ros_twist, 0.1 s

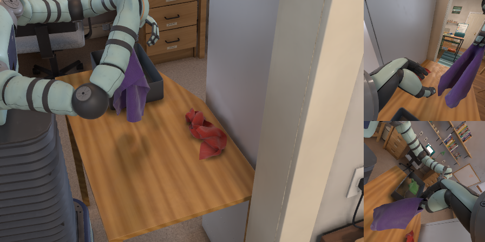R 457 -70 1175, 1 9 -100, -4 100 9, 0, tips 12 36 103, 18 45 105, 4 44 104. L 524 89 1088, -43 -66 -61, -85 53 2, 34, tips 13 -16 104, 18 -63 105, 3 -63 105. Base. Camera 367 -1332 1877, 16 76 -63, 98 -20 0

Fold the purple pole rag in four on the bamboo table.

right_twist: {linear: {x: -0.015, y: 0.036, z: -0.001}, angular: {x: -0.04, y: 0.01, z: 0.47}}
right_gripper: {position: 0.000}
right_thumb: {thumb_x: 0.000, thumb_y: 0.000, thumb_z: 0.000}
right_index: {index_x: 0.000, index_y: 0.000, index_z: 0.000}
right_middle: {middle_x: 0.000, middle_y: 0.000, middle_z: 0.000}
left_twist: {linear: {x: 0.028, y: -0.096, z: 0.025}, angular: {x: -0.30, y: 0.28, z: -0.15}}
left_gripper: {position: 0.034}
left_thumb: {thumb_x: 0.000, thumb_y: 0.000, thumb_z: 0.000}
left_index: {index_x: 0.000, index_y: 0.000, index_z: 0.000}
left_middle: {middle_x: 0.000, middle_y: 0.000, middle_z: 0.000}
cmd_vel: {linear: {x: 0.000, y: 0.000}, angular: {z: 0.00}}
